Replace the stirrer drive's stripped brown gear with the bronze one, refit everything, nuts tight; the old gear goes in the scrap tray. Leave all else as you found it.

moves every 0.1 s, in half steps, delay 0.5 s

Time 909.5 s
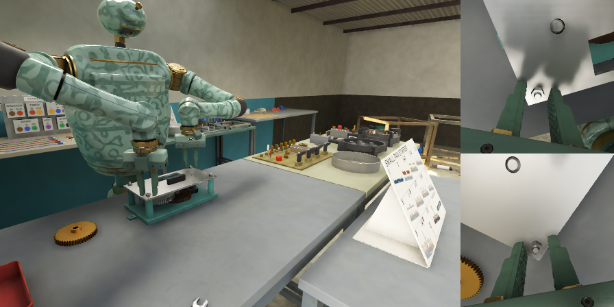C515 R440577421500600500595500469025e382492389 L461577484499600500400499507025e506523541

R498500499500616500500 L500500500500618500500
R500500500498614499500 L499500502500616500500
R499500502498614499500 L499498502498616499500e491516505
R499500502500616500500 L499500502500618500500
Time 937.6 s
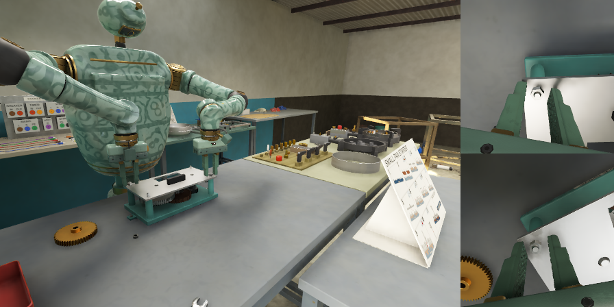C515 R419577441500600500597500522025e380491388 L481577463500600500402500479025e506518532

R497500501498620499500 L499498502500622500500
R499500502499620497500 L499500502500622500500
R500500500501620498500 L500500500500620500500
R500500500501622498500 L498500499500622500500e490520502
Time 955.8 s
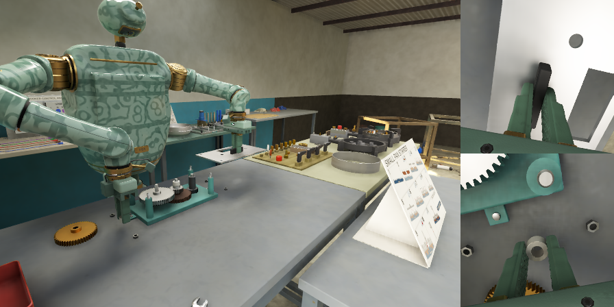C515 R424596412500600500572500431022e366506386 L506566501500600500428500569011e508510573

R500500500
hold
hold
hold
hold
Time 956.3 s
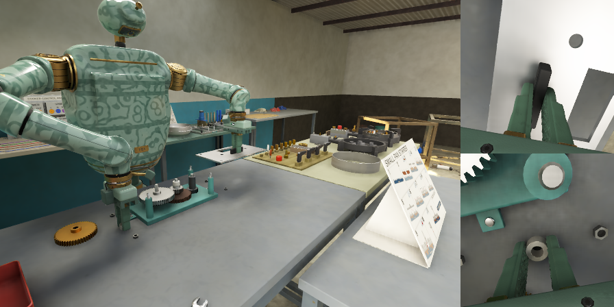C515 R424598412500600500572500431022e366507386 L506566501500600500428500569011e508511573

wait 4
R498500499500500500520
hold
hold
R499498502
R499490502
R499474502
R500452504
R503428508
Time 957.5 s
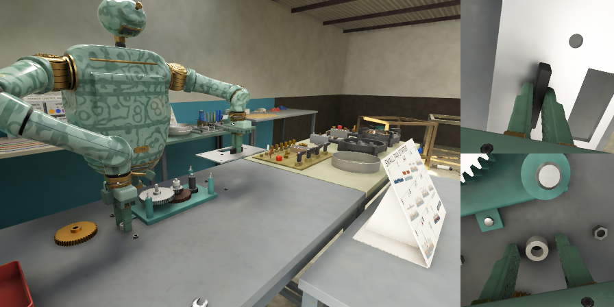C515 R424598412500600500572500431042e366507386 L506566501500600500428500569011e508511573

R508412520
R518404537
R530414558
R539434576
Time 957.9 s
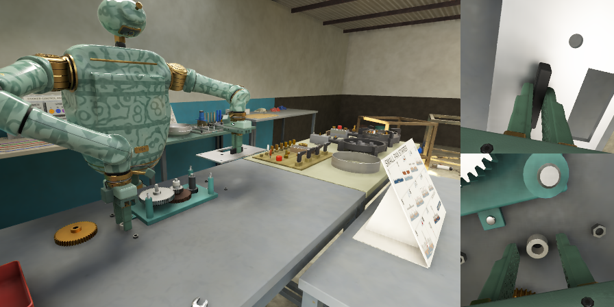C515 R424593412500600500572500431042e365504385 L506566501500600500428500569011e508511573

R544462589
R547492597
R541518586
R530532563
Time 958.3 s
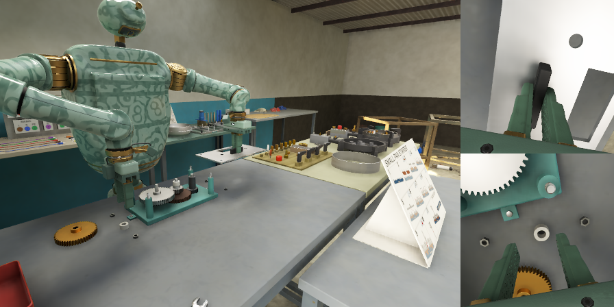C515 R427576417501600500572500431042e368495385 L506566501500600500428500569011e508511573

R516546532
R506558512
R499554502
R497538501
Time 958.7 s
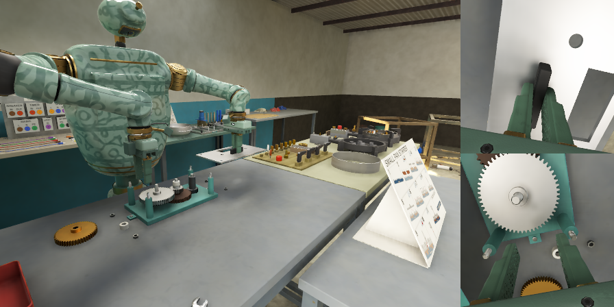C515 R437571438500600500572500431042e386496390 L506566501500600500428500569011e508511573

R498518499
R498506499 L499496502
hold
hold
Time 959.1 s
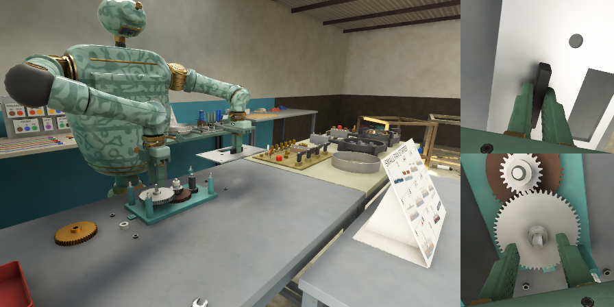C515 R440581442499600500572501431042e391503394 L506566501500600500428500569011e508511573

R500500500500500500460
R500500500500500500460
R497498501500500500476
hold
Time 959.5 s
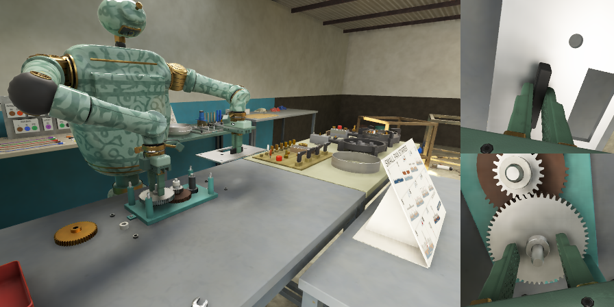C515 R440585442500600500572500431042e391505394 L506566501500600500428500569011e508511574

hold
hold
hold
hold
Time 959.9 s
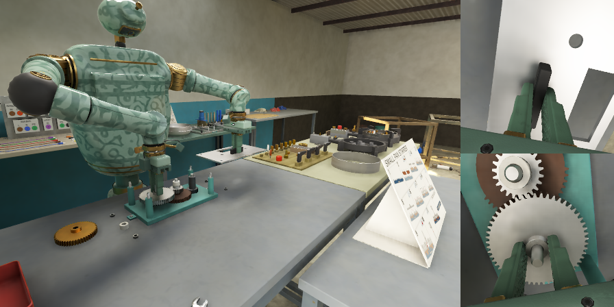C515 R440585442500600500572500431025e391505394 L506566501500600500428500569011e508511574

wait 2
R497486501
R497472501
R497456501
R497446501
R497442501
R498434499
R504432486
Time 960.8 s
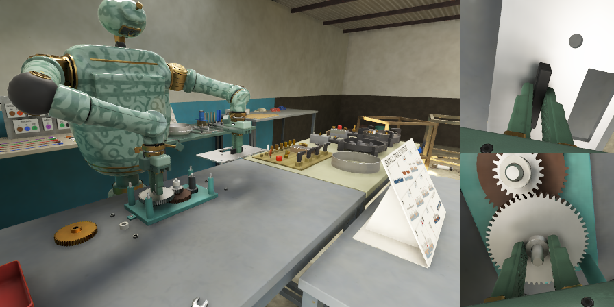C515 R440583442500600500572500431025e391504393 L506566500500600500428500569011e508511573

R515434467
R534446434
R548460403
R554484386
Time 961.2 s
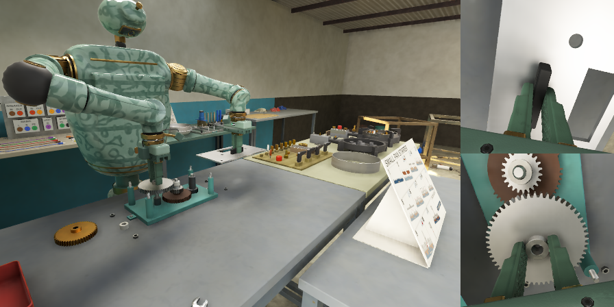C515 R440571441499600500572501431025e390497392 L506566501500600500428500569011e508511574

R554508386
R551538393
R545562406
R533586427
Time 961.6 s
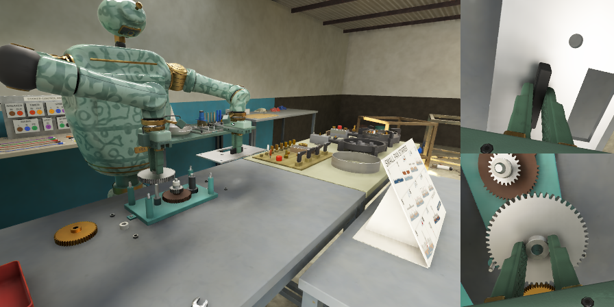C515 R447563426499600501572501431025e386490390 L506566501500600500428500569011e508510573

R522596449
R511588472
R505568489
R500544500
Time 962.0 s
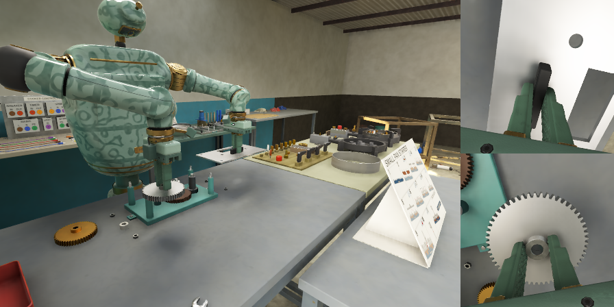C515 R456571407500600501572501431025e388495391 L506566501500600500428500569011e508511574

R498528504
R498510504
hold
hold
